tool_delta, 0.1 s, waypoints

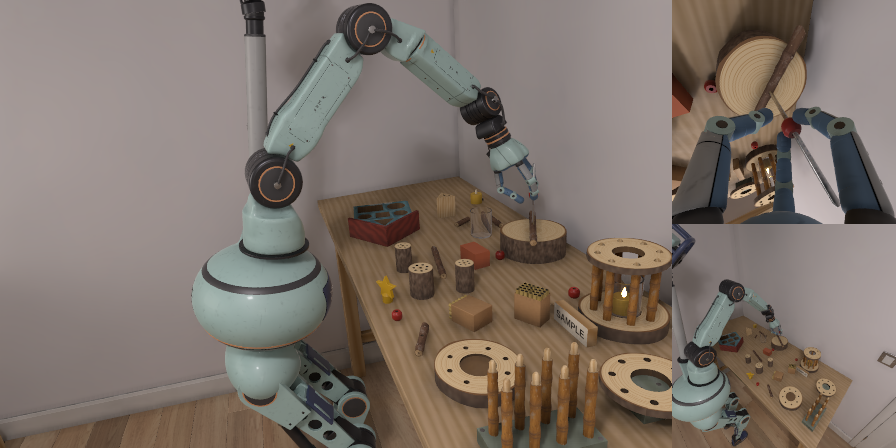R 433 426 1177, 42 90 -15, 84 -45 -30, 26, tips 0 -23 147, 18 10 147, -17 10 147. Base. Camera 584, -4 35 93, 99 12 0

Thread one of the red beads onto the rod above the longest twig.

R501472555498500500486t500500500i494499498m506500498 B500500500
